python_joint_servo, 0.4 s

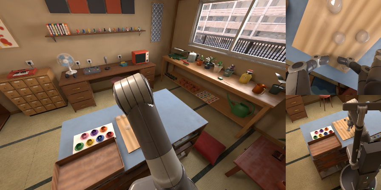R joints -31 32 -33 122 20 39 14, 510 17 87, 1 -1 -100, 69 -73 1, 20, tips 0 -23 158, 30 125 157, 0 21 160, -30 124 158. Torso joints 791. Base. Camera 24 135 854, 77 -20 -61, -25 -97 0
arm.servo_j([-0.539, 0.550, -0.570, 2.132, 0.346, 0.677, 0.237])
arm.gripper.move(0.020)
arm.move_thumb(0.000, -0.023, 0.158)
arm.move_index(0.030, 0.125, 0.157)
arm.move_middle(0.000, 0.021, 0.160)
arm.move_ring(-0.030, 0.124, 0.158)
torso.move(0.791)
base.move(0.000, 0.000, 0.000)

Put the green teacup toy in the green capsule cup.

arm.servo_j([-0.413, 0.536, -0.553, 2.172, 0.348, 0.638, 0.105])
